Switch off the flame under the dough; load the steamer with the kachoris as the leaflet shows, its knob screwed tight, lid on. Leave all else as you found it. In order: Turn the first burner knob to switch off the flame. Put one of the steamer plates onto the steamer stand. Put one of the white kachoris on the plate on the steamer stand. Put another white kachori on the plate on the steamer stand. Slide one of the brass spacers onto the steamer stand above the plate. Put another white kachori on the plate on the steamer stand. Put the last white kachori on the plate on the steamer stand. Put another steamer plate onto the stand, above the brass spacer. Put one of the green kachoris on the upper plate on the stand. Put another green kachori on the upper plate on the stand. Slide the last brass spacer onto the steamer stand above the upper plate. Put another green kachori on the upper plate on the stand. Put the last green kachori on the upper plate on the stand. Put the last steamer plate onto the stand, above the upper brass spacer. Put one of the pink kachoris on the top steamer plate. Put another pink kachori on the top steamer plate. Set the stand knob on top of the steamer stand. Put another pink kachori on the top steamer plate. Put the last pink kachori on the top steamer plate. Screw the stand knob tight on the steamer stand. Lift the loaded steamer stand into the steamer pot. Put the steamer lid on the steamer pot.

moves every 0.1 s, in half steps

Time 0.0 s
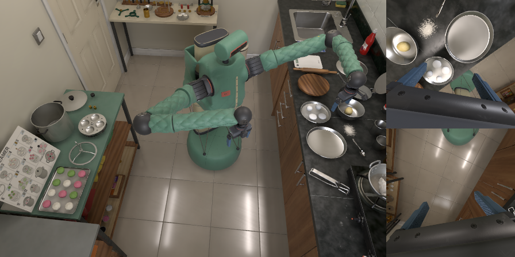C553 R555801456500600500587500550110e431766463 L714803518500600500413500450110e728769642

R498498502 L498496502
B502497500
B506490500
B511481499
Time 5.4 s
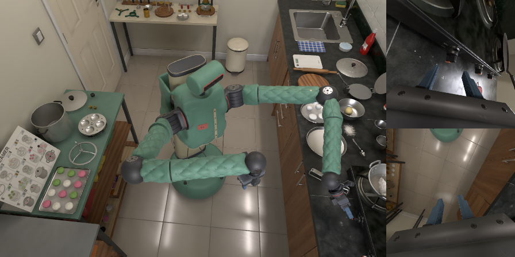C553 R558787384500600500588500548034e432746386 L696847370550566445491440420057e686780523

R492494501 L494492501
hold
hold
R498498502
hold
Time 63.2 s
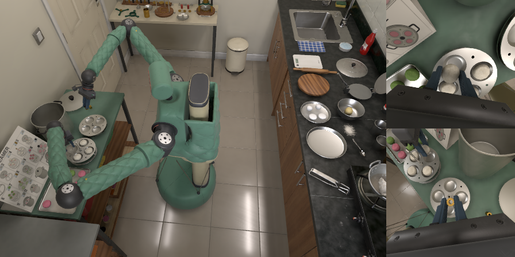C553 R314827544472587459418500557016e382765681 L296855483500600500577500563040e356784371

L513514518
L506510503500500500500
hold
hold
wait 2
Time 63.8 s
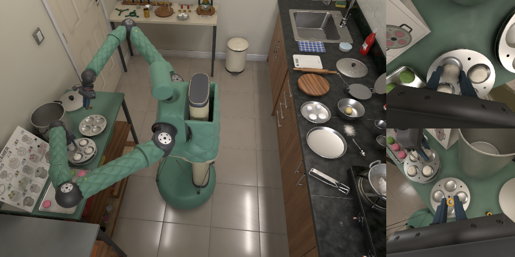C553 R314827544472587459418500557016e382765681 L296857484500600500577500563040e355784373

hold
L502498498
hold
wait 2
L500506500
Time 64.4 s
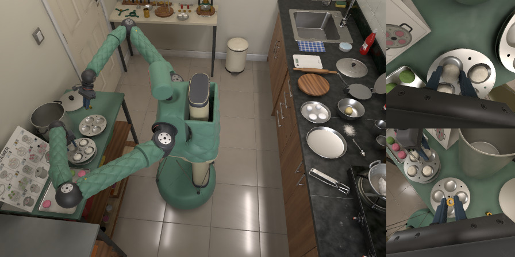C553 R314827544472587459418500557016e382765681 L296857483500600500577500563040e355785373

L500514502
L500514502
L500508502500500502518
hold
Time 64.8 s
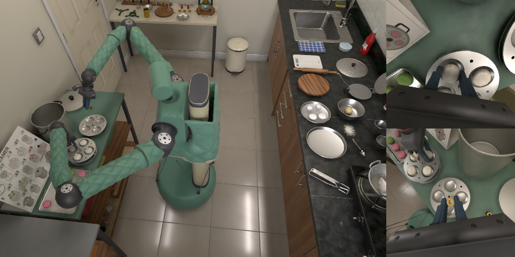C553 R314827544472587459418500557016e382765681 L296860484500600500577500563044e354786373

L502498500500500500500
hold
hold
hold
R497496455 L480470485
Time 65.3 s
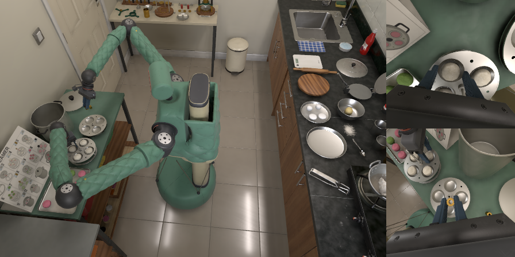C553 R314827544472587459418500557016e382765681 L296860483500600500577500563058e354786373

R494496410e431476424 L461446465e507486497
R492498385e422468404 L458458432e522494479
R492498387e427474403 L471484406e535512461
R494496390e431480404 L481496392500498500500e545524451
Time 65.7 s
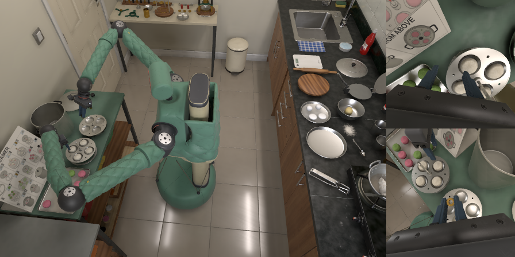C553 R312827522472587459418500557016e368758662 L288853470500600500577500563058e360785367

R495494394e435484402 L487496393e546522451
R493496393e439488399 L489496393e546524451
R493496393e444490398 L489496393e546522457
R493498395e448494396 L489500393e545522463
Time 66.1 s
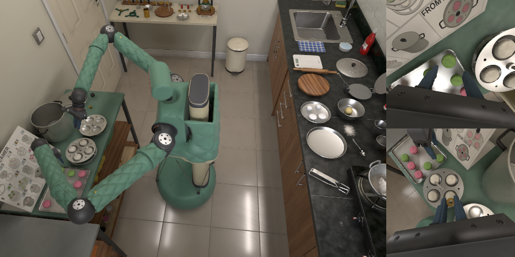C553 R311827501472587459418500557016e356753641 L285853449500600501577499564058e373790355

R494500402e453500401 L490506401498498502500e538524468
R495512430e463510429 L493526430e522524479
R498520463e473516457 L497542459e506522491
R500518490e481518479 L499538484
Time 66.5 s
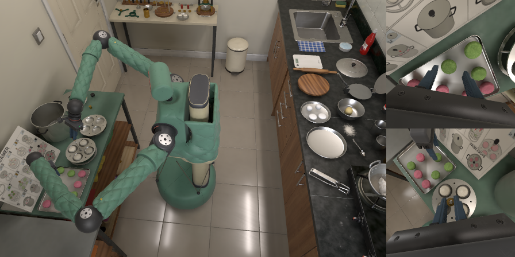C553 R309829483472587459418500557016e349752626 L283858430500600500576500565058e380794349

R502512500e488514488 L500524498500500500500
L504508503
L504500501
hold
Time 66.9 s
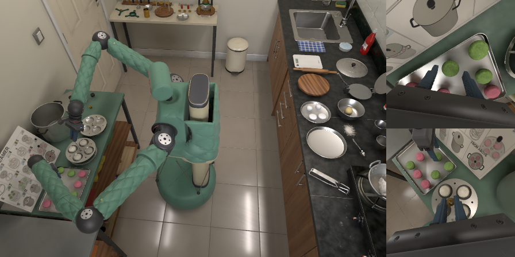C553 R309832482472587459418500557016e349753625 L283863429500600500576500565058e381796349

hold
hold
hold
L502496502
